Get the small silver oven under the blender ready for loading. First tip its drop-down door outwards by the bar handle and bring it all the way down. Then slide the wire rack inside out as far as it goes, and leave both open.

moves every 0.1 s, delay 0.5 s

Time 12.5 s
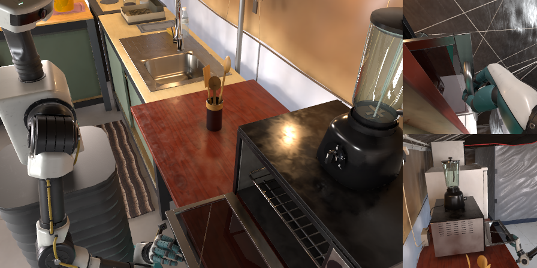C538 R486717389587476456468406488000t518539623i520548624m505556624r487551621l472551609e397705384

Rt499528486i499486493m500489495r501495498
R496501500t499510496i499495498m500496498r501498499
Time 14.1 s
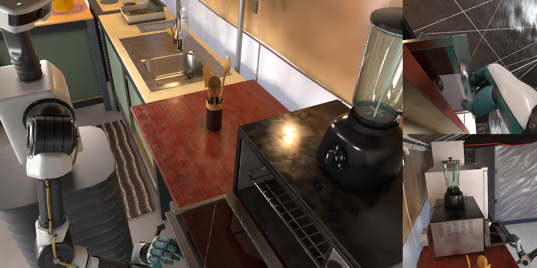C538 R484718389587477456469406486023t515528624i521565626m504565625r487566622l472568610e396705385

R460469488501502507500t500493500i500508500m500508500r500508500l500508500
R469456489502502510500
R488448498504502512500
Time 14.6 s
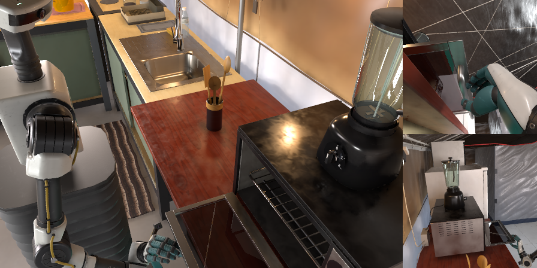C538 R478717390587478456469406487024t515527624i521566625m504566625r487567622l472569610e388703383

R542462525504500519500
R549473527504499520500
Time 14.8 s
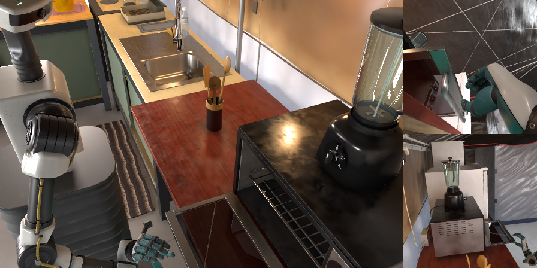C538 R469708386588486454477404485035t515522624i521572625m504572625r487573622l472575610e378697377

R552483528505498520500
R553492527505496520500
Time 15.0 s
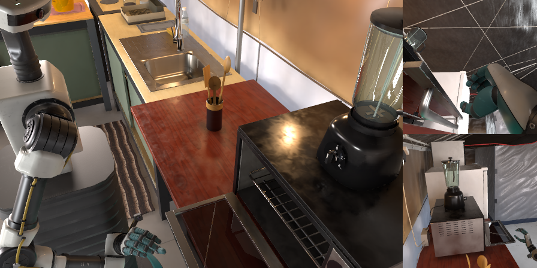C538 R470699387588496452486403482037t515521624i521573625m504574625r487574622l472576610e373693373

R554498527505495520500
R556500527505494519500
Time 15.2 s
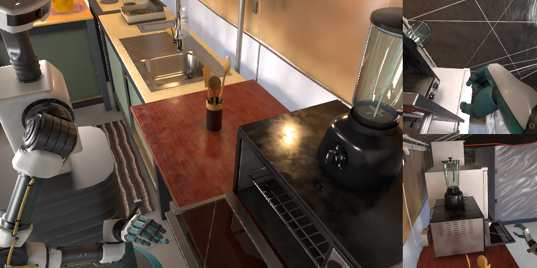C538 R475693390588506452495402480038t515521624i521573625m504574625r487574622l472576610e373694375

R558500527504493518500
R559498525503491516500
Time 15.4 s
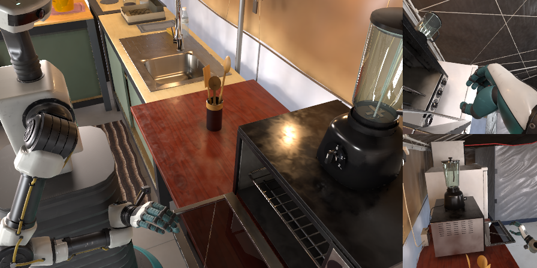C538 R485689395586519453509403477038t515521624i521573625m504574625r487574622l472576610e377698381

R559496522502490515500
R559496520502490515500
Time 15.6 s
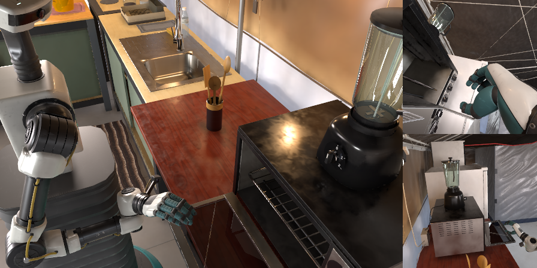C538 R495689400584533456523406474038t515521624i521573625m504574625r487574622l472576610e383704388

R560496520501490515500
R556498519501491512500t500503500i500498500r500497500l500497500
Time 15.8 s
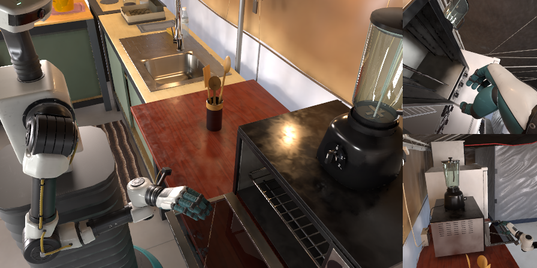C538 R506689405580545460535411471038t515521624i521573625m504574625r487574622l472576610e392708397

R548499516500494507500t501510498i500495499m500498499
R536500511t500505500i500495500m500495500r500495500l500496500
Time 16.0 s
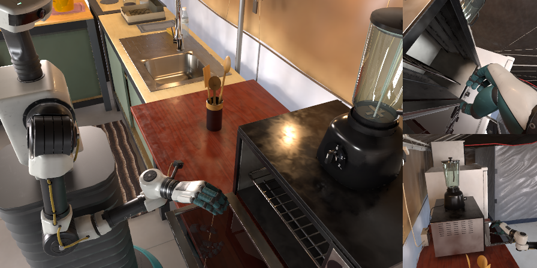C538 R517690409577554466546416472038t515521624i521573625m504574625r487574622l472576610e402710402

R523499507t500503500i500496500r500495500l500496500
R513498503t500501501i500496501m500496501r500495500l500496500
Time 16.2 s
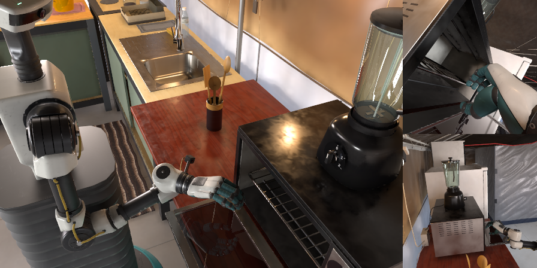C538 R528690413573562471556421475038t515521624i521573625m504574625r487574622l472576610e414710407

Rt500502500i500495500m500496500r500494500l500495500
Rt500503500i500495500m500495500r500494500l500495500
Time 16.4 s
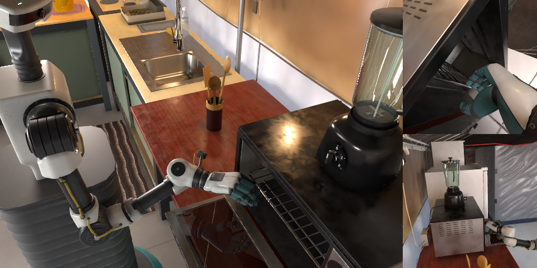C538 R539690417570567476564426478036t515522624i521572625m504574625r487573622l472574610e423709410

R499498501t500504500i500494500m500495500r500494500l500494500
Ri500499500m500495500r500494500l500494500
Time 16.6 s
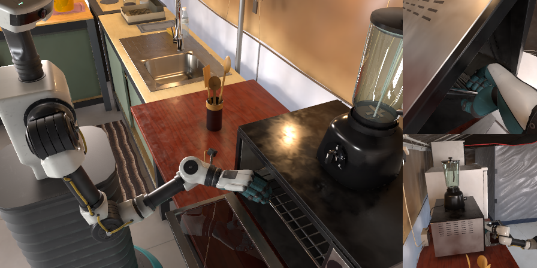C538 R546690419569568476565427479027t515527624i521568625m504570625r487569622l472571610e428708411

Rt500504499i500495499m500499500l500495500
Rt502521492i500487495m501495497r501497499
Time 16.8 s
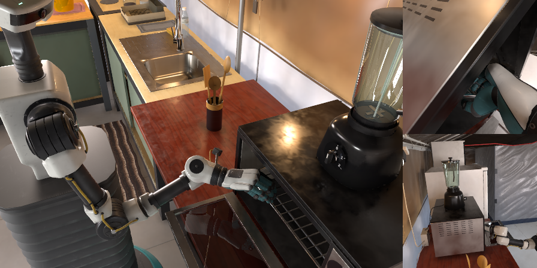C538 R548690419569568476565427479025t515528624i521566626m504568625r487566622l472569610e429707411

Rt504536484i499480492m501491496r501494498
Rt506540479i499478490m501489495r501492497
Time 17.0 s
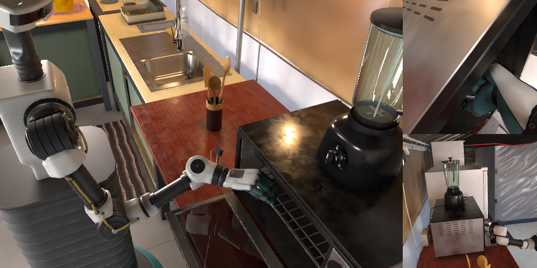C538 R548690419569568476565427479020t515529624i521564626m504565625r487562622l472565610e429707411

hold
hold
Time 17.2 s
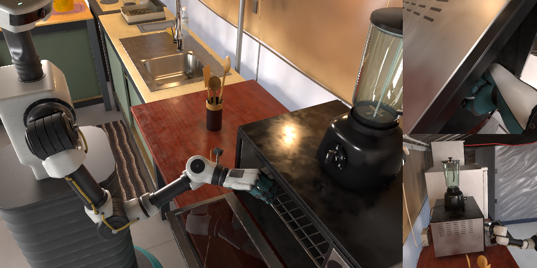C538 R548690419569568476565427479019t515529625i521563626m504564626r487559622l472561610e429707411

R495499500t505538480
R488499497
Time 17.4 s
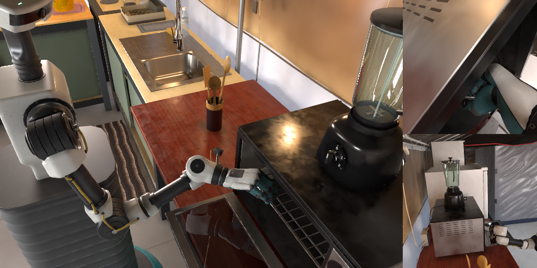C538 R548690419570568476564426479016t515532624i521561625m504563625r487560622l472560610e429707411

R474499490
R461499485
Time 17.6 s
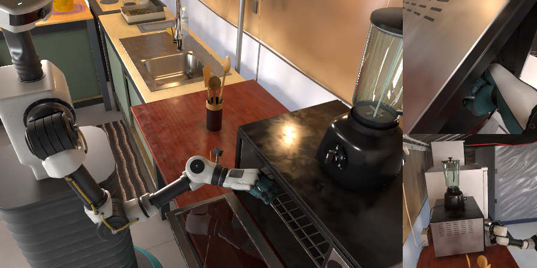C538 R547690419570567476563425480014t516532623i523561625m505563624r487559622l472560610e429707411

R450499480
R446498478
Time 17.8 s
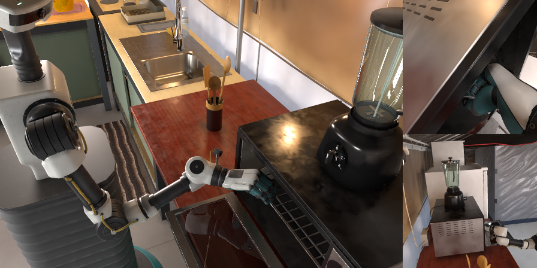C538 R547690419571566476563425480014t516533623i523561625m505563624r487559622l472560610e428707410

R446499478
R451499480
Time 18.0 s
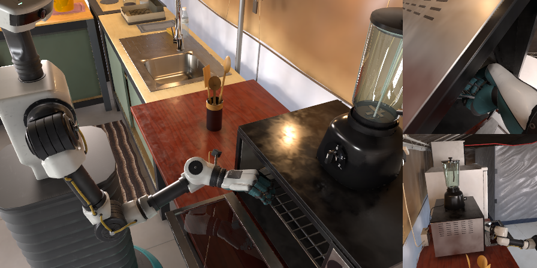C538 R543690417571566476563425480014t516533623i523561625m505563624r487559622l472560610e425708408

R459499484502501503500
R467498488
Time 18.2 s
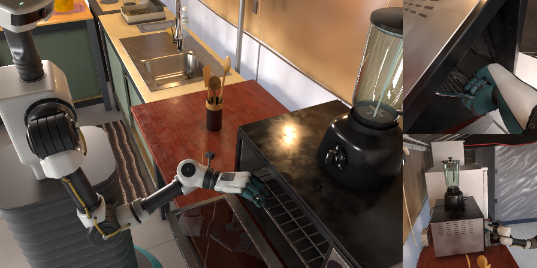C538 R534690413571566476563425480014t516533623i523561625m505563624r487559622l472560610e417709403

R475498491
R483498494t505537480i496478490r501491496
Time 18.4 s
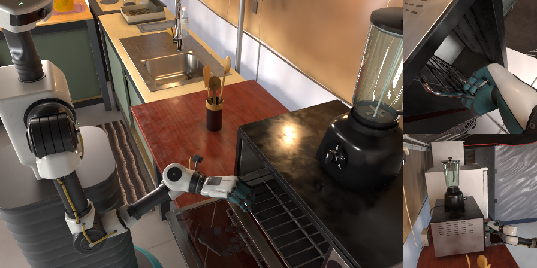C538 R526690410571566476563425480014t516533623i523561625m505563624r487559622l472560610e407709395

R491498498
hold
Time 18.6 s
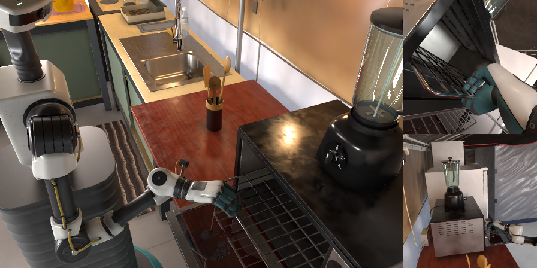C538 R517690406571566476563425480014t516533623i523561625m505563624r487559622l472560610e399707389

Rt506538480i503481492r501493497
hold
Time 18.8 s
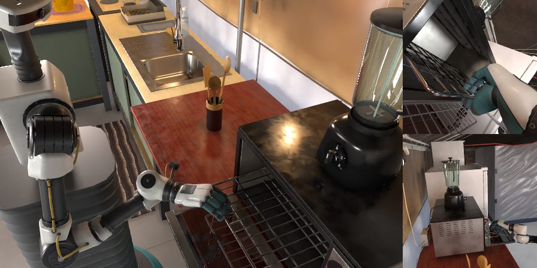C538 R510690403571566476563425480014t516533623i524561625m505563624r487559622l472560610e394705384

hold
Rt502521492i502490497m500495498r500497499
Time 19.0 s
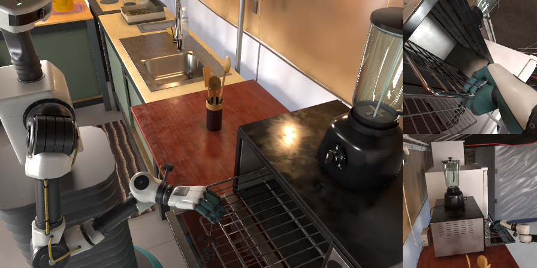C538 R508690402571566476563425480013t516533623i516559624m505562624r488559622l472560610e393704382

Rt499500500i499500500m499500500r499500500
Rt499498500i499502500m500502500r500503500l500502500
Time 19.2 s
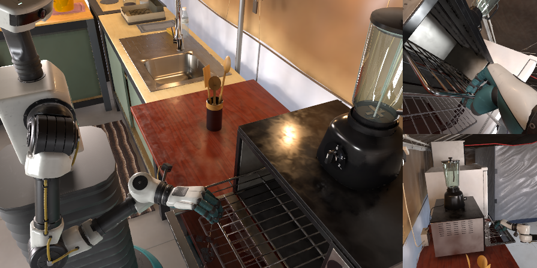C538 R508690402571566476563425480013t516533623i516559624m504562624r488558621l472560610e392703382

Rt500496500i499504500m500504500r500505500l500505500
Ri499504500m500503500r500505500l500505500
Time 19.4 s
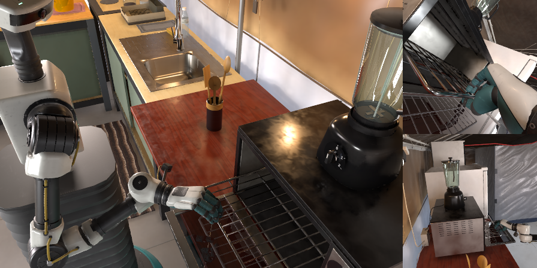C538 R508690402571566476563425480013t516533624i517559624m505562624r488558621l472560610e392703382

Rt500497500i499502500m500501500
Rt500497500i501503500m500501500r500506500l500507500
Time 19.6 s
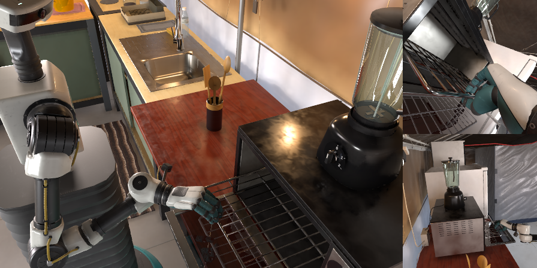C538 R508690402571566476563425480014t516532624i517560624m504562624r488558621l472560610e392704382

Ri502503501m500501501
R496499501t499490500i503513501m500510501r500512501l501512500
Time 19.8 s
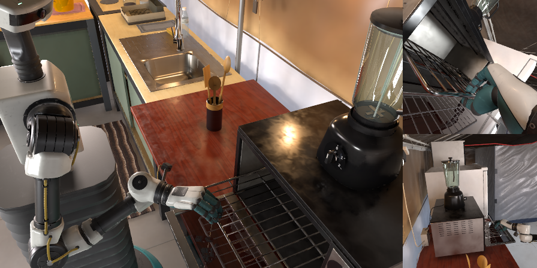C538 R507690402570567476564426479018t516530624i516561624m504564624r488561621l472562610e392704382

R487499498499502498500m500510501r500510501l501510500
R476499496498504496500i503509500
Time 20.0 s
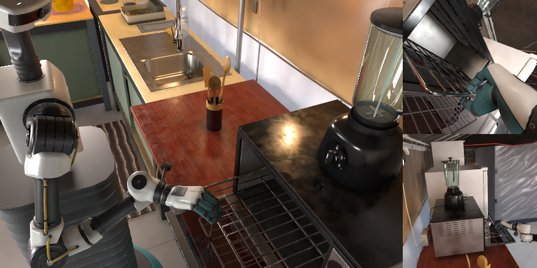C538 R507690402570568476564426478021t516528624i516563624m504566624r487563621l472565610e393704383

R466497495498505494500t500497501m500503500
R464495496498506494500
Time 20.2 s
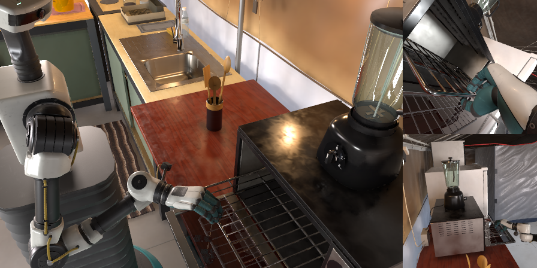C538 R507690402569568476564427478024t516526624i517565624m504567625r487567621l472570610e393704383

R469493498497506494500
R481495500497504495500
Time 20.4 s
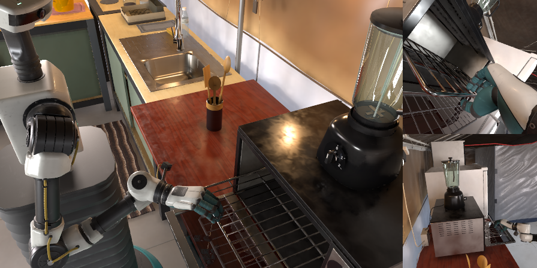C538 R506690401570568476564427478035t515522624i518571625m504572625r487573622l472575610e391703382

R492497501
R499499501
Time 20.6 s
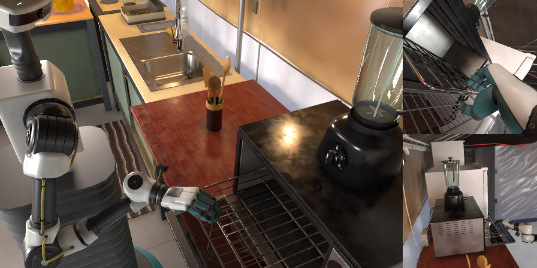C538 R499690400571564472560423477044t515517624i520577625m504576626r487577622l473580610e383701382

hold
hold
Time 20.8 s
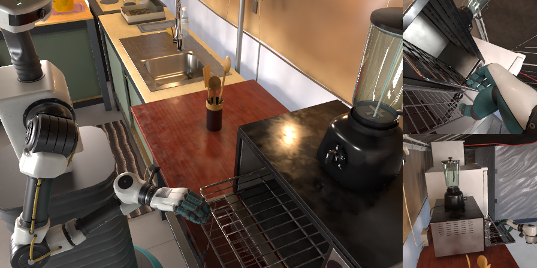C538 R494689399572562469557421476045t515517625i521577625m504577625r487577622l473580610e376699383

hold
hold
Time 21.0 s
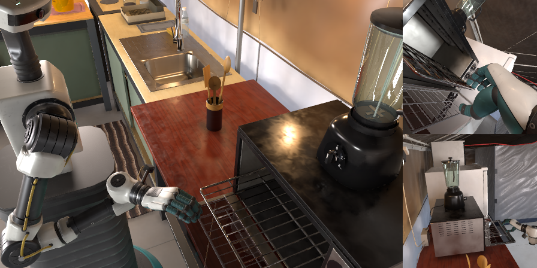C538 R490688399574558466553419476045t515517625i521577625m504577625r487577622l473580610e374698383

hold
hold
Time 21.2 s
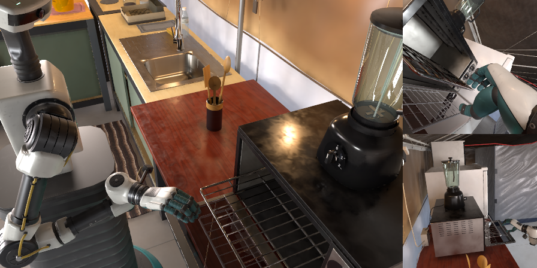C538 R490688398574558466553419476045t515517625i521577625m504577625r487577622l473580610e374698383

hold
hold
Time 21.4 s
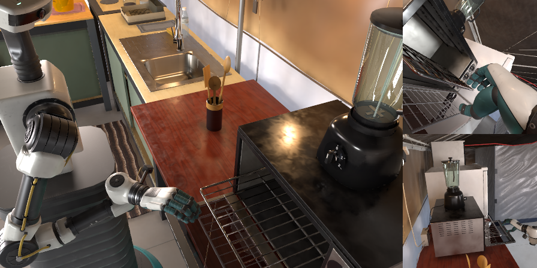C538 R490688398574558466553419476045t515517625i521577625m504577625r487577622l473580610e374698383

hold
hold
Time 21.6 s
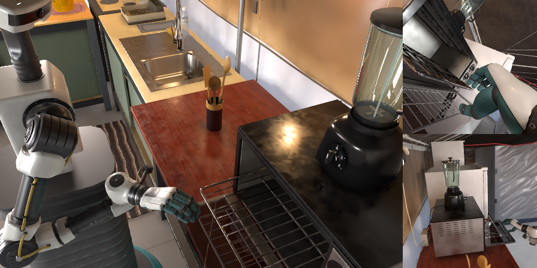C538 R490688398574558466553419476045t515517625i521577625m504577625r487577622l473580610e374698383

hold
hold
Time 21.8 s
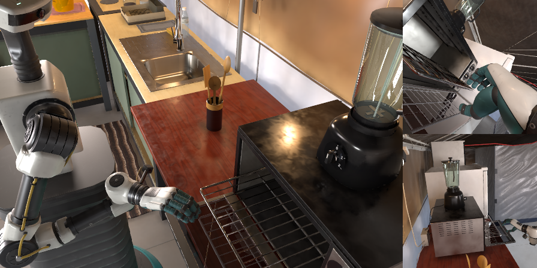C538 R490688398574558466553419476045t515517625i521577625m504577625r487577622l473580610e374698383

hold
hold
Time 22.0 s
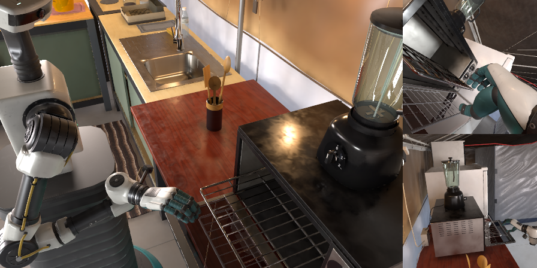C538 R490688398574558466553419476045t515517625i521577625m504577625r487577622l473580610e374698383

hold
hold
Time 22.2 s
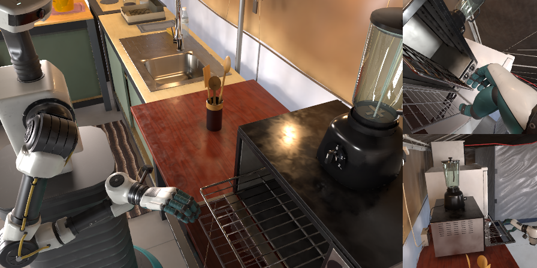C538 R490688398574558466553419476045t515517625i521577625m504577625r487577622l473580610e374698383

done
